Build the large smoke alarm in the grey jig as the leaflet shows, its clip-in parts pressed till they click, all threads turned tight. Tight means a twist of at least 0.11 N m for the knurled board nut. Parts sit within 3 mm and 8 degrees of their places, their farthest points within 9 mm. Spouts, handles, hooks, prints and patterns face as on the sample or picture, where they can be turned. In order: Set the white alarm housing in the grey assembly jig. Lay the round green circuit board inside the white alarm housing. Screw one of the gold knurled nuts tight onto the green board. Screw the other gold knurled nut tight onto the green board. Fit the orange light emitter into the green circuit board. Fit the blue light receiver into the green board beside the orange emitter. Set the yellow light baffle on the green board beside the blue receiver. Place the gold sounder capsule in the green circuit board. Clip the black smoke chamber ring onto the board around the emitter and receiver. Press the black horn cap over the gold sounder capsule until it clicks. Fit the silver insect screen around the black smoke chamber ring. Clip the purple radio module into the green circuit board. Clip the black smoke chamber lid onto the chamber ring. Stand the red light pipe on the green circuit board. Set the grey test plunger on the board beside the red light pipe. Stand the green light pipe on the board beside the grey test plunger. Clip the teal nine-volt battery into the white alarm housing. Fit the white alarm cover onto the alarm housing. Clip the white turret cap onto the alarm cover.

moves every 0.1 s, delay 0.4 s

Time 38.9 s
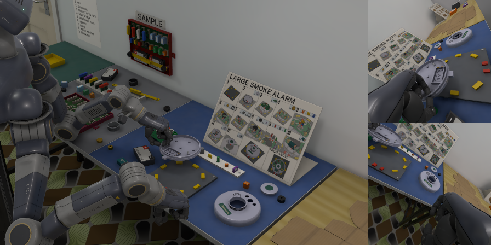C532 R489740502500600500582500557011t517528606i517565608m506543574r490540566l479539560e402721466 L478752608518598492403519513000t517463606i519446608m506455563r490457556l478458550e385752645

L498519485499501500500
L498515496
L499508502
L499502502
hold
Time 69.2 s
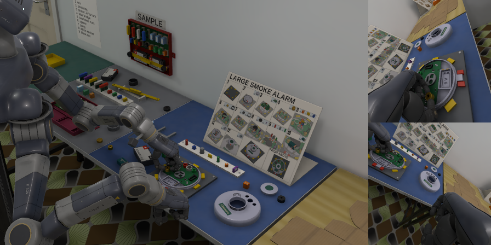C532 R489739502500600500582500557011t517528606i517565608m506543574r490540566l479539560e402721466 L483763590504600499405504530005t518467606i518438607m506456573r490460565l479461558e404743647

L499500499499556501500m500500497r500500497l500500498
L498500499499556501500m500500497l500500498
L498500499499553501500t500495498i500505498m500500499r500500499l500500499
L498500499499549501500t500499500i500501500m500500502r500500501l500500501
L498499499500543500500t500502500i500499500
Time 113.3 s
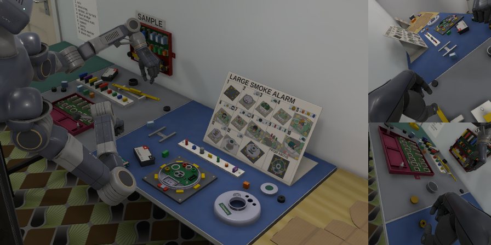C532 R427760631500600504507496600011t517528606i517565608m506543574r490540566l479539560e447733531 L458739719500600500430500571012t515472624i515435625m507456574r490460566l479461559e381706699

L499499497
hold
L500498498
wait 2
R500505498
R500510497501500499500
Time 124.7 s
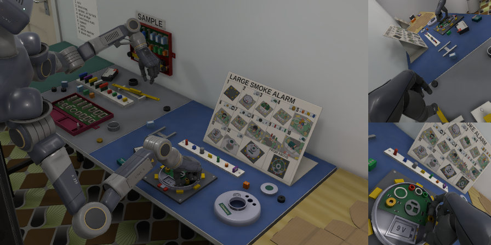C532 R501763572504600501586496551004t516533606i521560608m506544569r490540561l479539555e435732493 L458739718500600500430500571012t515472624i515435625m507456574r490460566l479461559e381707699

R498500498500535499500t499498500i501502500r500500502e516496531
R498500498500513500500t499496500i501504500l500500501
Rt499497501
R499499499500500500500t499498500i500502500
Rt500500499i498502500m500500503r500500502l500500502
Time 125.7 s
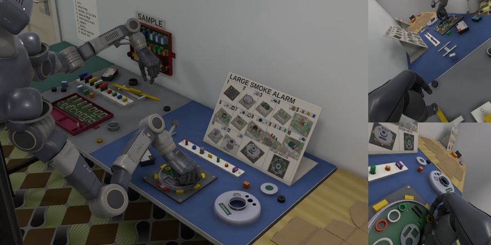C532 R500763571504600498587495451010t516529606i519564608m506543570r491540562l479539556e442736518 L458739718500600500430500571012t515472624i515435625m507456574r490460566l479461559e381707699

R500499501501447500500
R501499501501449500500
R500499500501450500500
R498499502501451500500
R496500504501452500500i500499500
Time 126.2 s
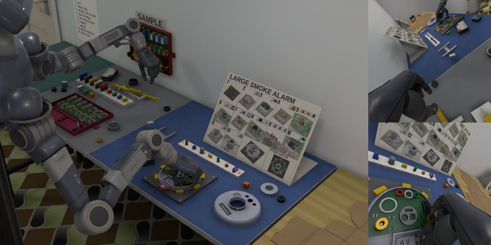C532 R500763572503600500595497530010t517530606i518565607m506543574r490540566l479539559e435736501 L458739718500600500430500571012t515472624i515435625m507456574r490460566l479461559e381707699

R494500506501451501500
R491500508500449501500t500505500i501495500
R488500510500446501500i501495500e535478528
R486499510500454501500i500496501e531479529
R495499501500494500500t500501501i500501500e505496504
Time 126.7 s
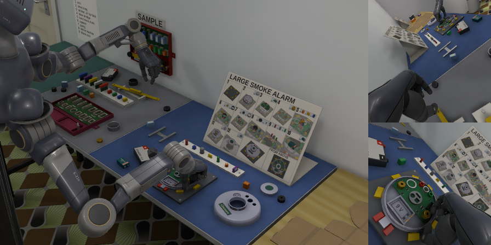C532 R503763570503600503536496593010t517530606i517566608m506543574r490540566l478539559e439725489 L459739718500600501430500571012t515472624i515435625m507456574r490460566l479461559e381707699

R499500498500533500500t501499499i500498498
R499501497500549500500t502504497i501496497m500500498r500501498l500500498
R499499498500550500500t502507496i502491496m500500497r500500497l501500497
R499499499500547500500m500500497
R499499499501546499500t501508497i501491497m500500497r500500497l501501497
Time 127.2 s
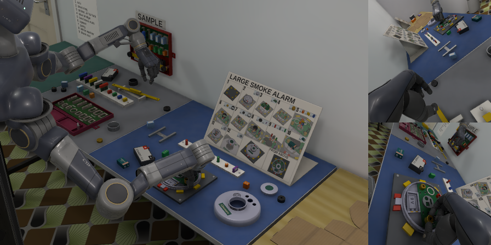C532 R501763573500600503486497599006t516532607i518562608m506543574r490540566l479539559e451717497 L458740719500600500430500571012t515472624i515435625m507456574r490460566l479461559e381707699

R498500499500547499500t502509496m500500497r500500497
R499499498500549500500t502507497i500493497m500500497l500500498
R500499497501552500500t503508496i500492496m500500497r499500497l500500498e500519528
R500500498502557500500m500500497l500500498
R499500497500557500500t501506497i501494497m500500499r500500499e516509545
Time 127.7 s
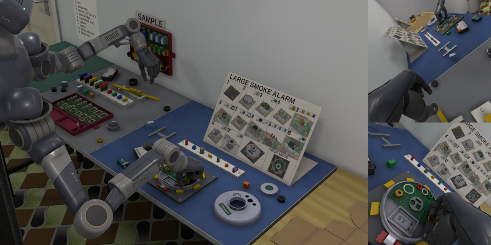C532 R500763572503600503569496573004t516533606i519560607m506543570r491540562l479540556e437727489 L458739718500600500430500571012t515472624i515435625m507456574r490460566l479461559e381707699

R499500497499557500500t499502499i501498499m500500501r501500501l500500501
R499499497499543499500t498499500i501501500m500500502
R500499497500501499500t499497501i501502500e501499500
R500499498500463500500t500496501i501503500r500500501e487499465
R500500497500447500500
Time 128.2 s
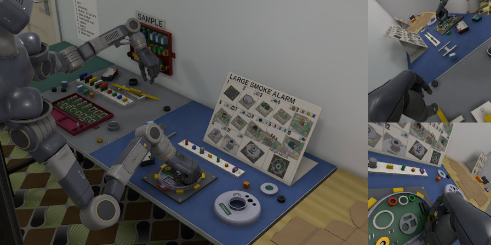C532 R500763572504600500599496484004t518533606i519561608m506543566r490540559l479540553e438736505 L458739719500600500430500571012t515472624i515435625m507456574r490460566l479461559e381707699

R500500499501445500500t500499499e485491456
R500499501501446500500t500500499i499501500m500500503r499500502l500500502
R500499501500448500500i498501500m500500504
R498499502501450500500i499501500
R497499503501452501500r500500502l500500502
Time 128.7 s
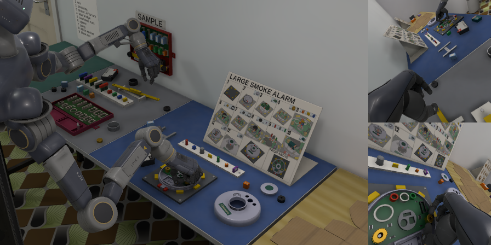C532 R501763571504600500599496515010t517529607i520564608m506544568r491540561l479540554e437736503 L458739718500600500430500571012t515472624i515435625m507456574r490460566l479461559e381707699

R496499505501453501500
R493499507501453501500i501499500
R490499509501451501500t501504501i501495500m500500502r500500503l501499502
R487499510501446501500r500500502
R485499510501456501500t501504500i501497500
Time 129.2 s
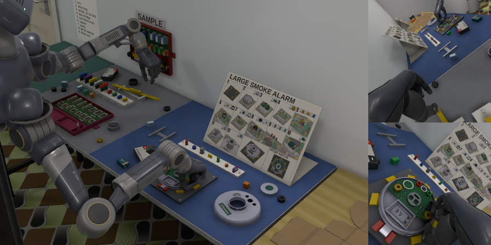C532 R503763570502600502548497588010t517530606i518565608m506543572r490540563l478540557e439724488 L459739718500600501430500571012t515472624i515435625m507456574r490460566l479461559e381707699

R482500507500496501500l500500501e501500501
R487500501499534499500t500498499i500499500e477512475
R494500497500548499500t502502498i501495498m500500498r500500499l500500499e470518474
R498501498501548500500t502505497m500500497r500500497l500500497e470525487
R500501498501547500500t501506498i501493497m500500497
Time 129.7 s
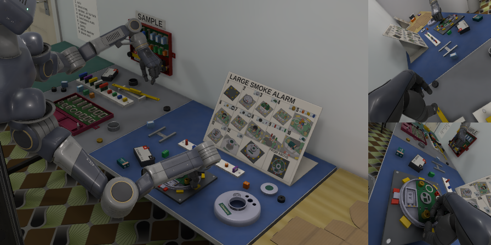C532 R503763573498600504475495597003t517533606i518560608m506543574r490540566l479539559e453715498 L459740718500600500430500571012t515472624i515435625m507456574r490460566l479461559e381707699

R500501498500547500500i501492496m500500497r500500497l501500497
R499501498500548499500t500506498i501491496m500500497r500500497l501501498
R499501498500549499500m500500497l501501498
R499501498500551499500t500507497i501490496m500500497r500500497l500500498
R499501497500554500500i502490495m500500497r500500497l500500498
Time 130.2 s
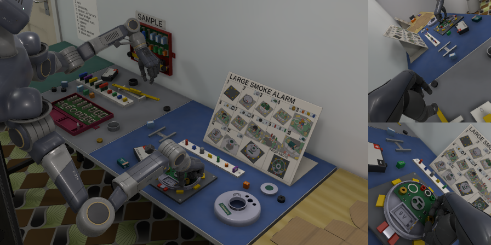C532 R500763572502600503556496583005t518533606i519560608m506544571r490540563l479539557e439725489 L458739718500600500430500571012t515472624i515435625m507456574r490460566l479461559e381707699

R498501497500556500500t500505498i501494497m500500499r500500499l500500499e516509543
R498501497500556500500t500501499i501499499m500500501r500500501l500500501
R498500498499547499500t500499500i500501500m500500502
R498500498499526499500t500497500i500503500
Rt499496501i499503500r500500501
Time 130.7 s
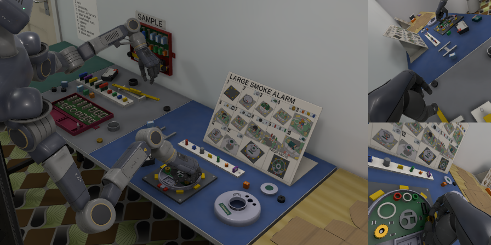C532 R500763572504600500600496503004t518533606i518560608m507544566r490540559l479540554e436736502 L458739719500600500430500571012t515472624i515435625m507456574r490460566l479461559e381707699

R499500498500502500500t499497500
Rt500499500i500502500m500500502r500500501l501500501
Ri500501500m500500504r500500502l500500502
Rm500500504l500500503
R500499499500498500500m500500504r500500502
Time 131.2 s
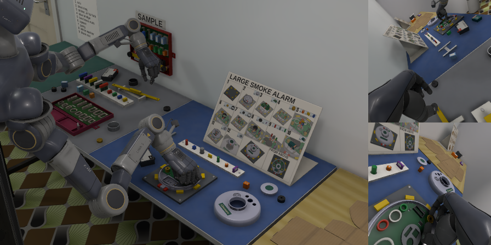C532 R500763572504600498587495451009t518529606i518563608m507544568r491540561l479540555e442736518 L459739718500600500430500571012t515472624i515435625m507456574r490460566l479461559e381707699

R500499498500481500500r500500502e494500481
R500500498501459500500l500500502
R500500498501448501500t499500500r500500502e480501454
R500499499500446500500
R501499500500446499500e490487460
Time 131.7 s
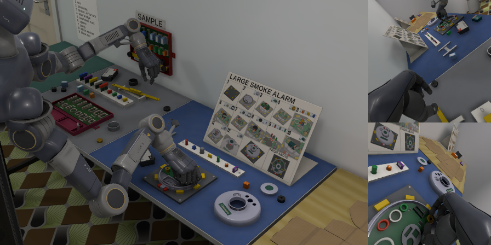C532 R500763572504600497589495454010t518529606i518564608m507543573r491540563l479539558e443736518 L459739719500600500430500571012t515472624i515435625m507456574r490460566l479461559e381707699

R500499501501448500500
R499499500501451501500
R498500502501453501500
R496500504501453500500i500499499
R494500506501452501500i500498499
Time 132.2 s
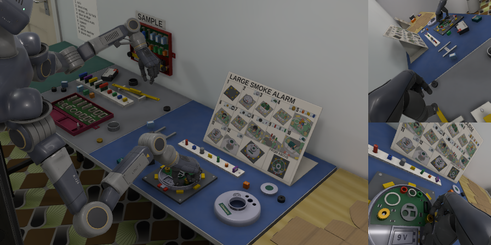C532 R501763572504600501589496546010t517529606i518565608m507543574r491540566l478539559e435734496 L458739718500600500430500571012t515472624i515435625m507456574r490460566l479461559e381707699

R491500508500450501500t501503500i501495499
R488499510500447501500t501505500i501494499
R486498510500448501500t500504500
R483499509500482502500i500498500e511493512
R487500502499526501500t500502500i500500501e483510482
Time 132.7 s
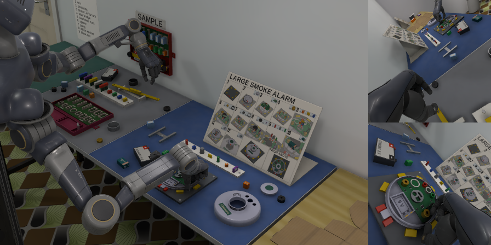C532 R504763570502600503523496597010t517529606i518564608m507543574r491540566l478539559e442722489 L459739718500600501430500571012t515472624i515435625m507456574r490460566l479461559e381707699

R495500496500546500500t501500499i500499499e471517472
R498501497500547500500t502504497i501496497m500500498r499501499l500500499
R500501499500546500500t502507496i502491495m500500497r500500497l501500497
R500501499500546500500t501508496i502490495m500500497
R499500499500545499500m500500497r500500497
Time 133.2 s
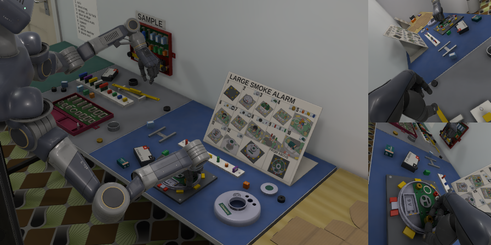C532 R501763573500600504502496600006t516532607i518561609m507543574r491540566l478539559e449718494 L458739719500600500430500571012t515472624i515435625m507456574r490460566l479461559e380707699

R499500499500547499500m500500497r500500497l501500498
R499500498500549500500m500500497l500500498
R499500498501552500500m500500497r500500497l500500498
R499500498500554499500t502507497i501492497l500500498e512513541
R499500498500555499500t501503499i501496499m499500500r500500499l501500500
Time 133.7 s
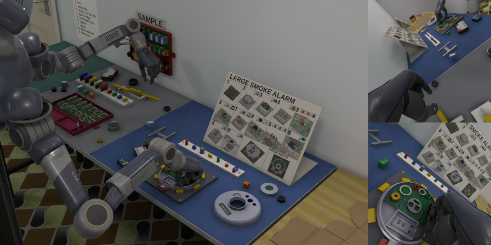C532 R501763572503600502576496564004t517533606i519560607m507544570r490540562l479539557e437726488 L458739718500600500430500571012t515472624i515435625m507456574r490460566l479461559e381707699

R499500498500552500500t500499500i500501500m500500502r500500502l500500501e521498548
R499500498500518500500t500498500i500502500r500500502
R500500498499475500500t499496501i499503500l500500501
R500500497500451500500t500497500e483499457
R500499499501445500500
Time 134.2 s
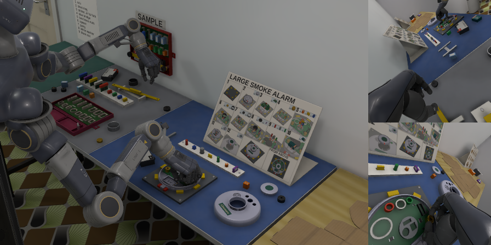C532 R500763572504600499596496472004t517533606i519560608m506544567r491540559l479540554e440735508 L458739719500600500430500571012t515472624i515435625m507456574r490460566l479461559e381707699

R500498500501446500500i500501500m500500502r500500502l500500502e490485459
R500498501500448500500m500500504r500500503
R500499501501450500500i500501500
R498500502502453500500l500500502
R496499504501455500500
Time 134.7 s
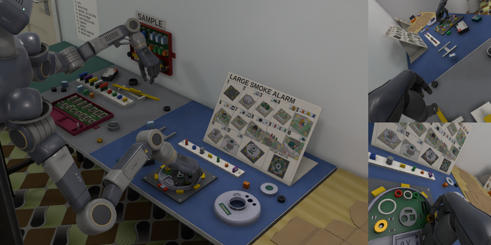C532 R501763572503600501596497528010t517529606i518563608m507544569r491540561l479540555e437734499 L458739718500600500430500571012t515472624i515435625m507456574r490460566l479461559e381707699

R494499506501454501500
R492499508501452501500t500501501i500498500m500500502r499501502l500500501
R489500510500449501500t501505501i501495500
R486499510500446501500i500496500e534481535
R483498509501474501500t500504500e515491516
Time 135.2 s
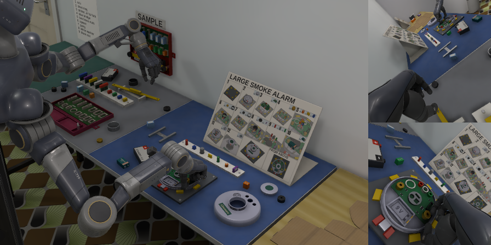C532 R503763570502600502541497591011t517529606i517565608m507544573r491540564l479539559e440722487 L459739718500600501430500571012t515472624i515435625m507456574r490460566l479461559e381707699

R485500506500518500500e486509486
R494500497499545499500t500499499e472516472
R497500497501549500500t502503497i501496498m500500498r500500499l501500499e470522480
R499501499501548500500t503507496i502492496m500500497r500500497l501500497e473524490
R500501499500547500500t501508496i502489495
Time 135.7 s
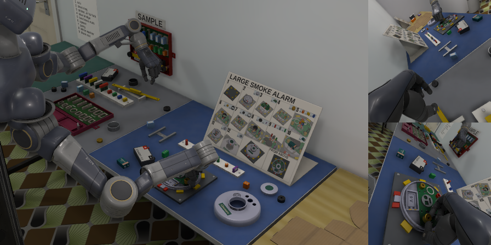C532 R502763573499600504481496598005t516532607i518560608m507544574r490540566l478539559e453714497 L459740719500600500430500571012t515472624i515435625m507456574r490460566l479461559e381707699

R499500498500547499500t501508497m500500497r500500497
R499500498500548499500m500500497r500500497l501500498
R500500498501550499500m500500497l501500498
R499500498501555500500t504507496m500500497r500500497l500500498
R499500498502560500500t504506497i497493496l500500498
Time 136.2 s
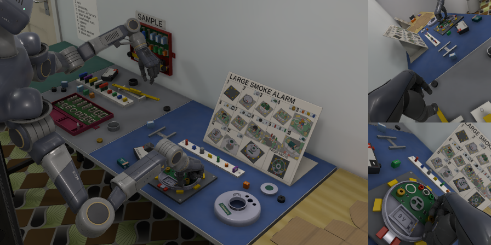C532 R500763572502600503563497577004t517533606i519560608m507544572r490540563l479540557e439725488 L458739718500600500430500571012t515472624i515435625m507456574r490460566l479461559e381707699

R498501500503563500500t502502499i495497499m500500499r500500499l501500500e519507550
R498500499504566501500t500499500i496503502m500500502r500500502l500500501
R498499497501550501500t498498500i500502500r500500502
R498499497501523501500t498497499i501503500l500500501
Rt499496500i501504500
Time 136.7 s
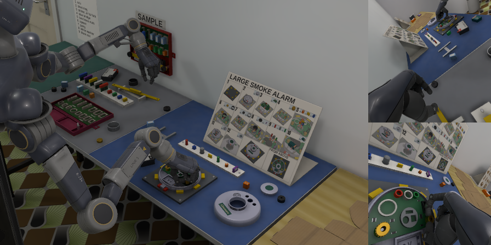C532 R500763572506600498600494505002t516533606i527556606m507544567r490540560l479540554e437735502 L459739718500600500430500571012t515472624i515435625m507456574r490460566l479461559e381707699

Rt500498500i499504500m500500501r500500501l501500501
R499500499500499500500t501500500i498503500m500500503r500500502l500500502
R500501500500482500500i495502500m500500503l500499502
R501501499500460500500t501500500m500500503r500500502l500499502e485501463
R500499498500448500500t501500500i496501500r500500502l500500502
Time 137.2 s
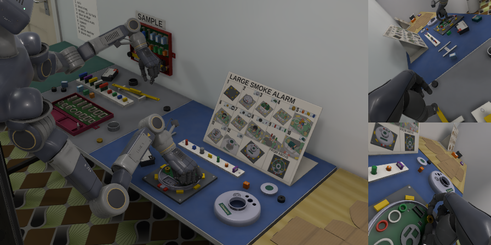C532 R500763572504600498587496451009t515529606i524562608m507544569r490540561l479540555e443735517 L459739718500600500430500571012t515472624i515435625m507456574r490460566l479461559e381707699

R499499498500445500500i498500500r500500502e483493455
R499499500501446500500t501500500m500500501
R500499500501448500500l501500501
R500499500501451500500
R499499502501453500500
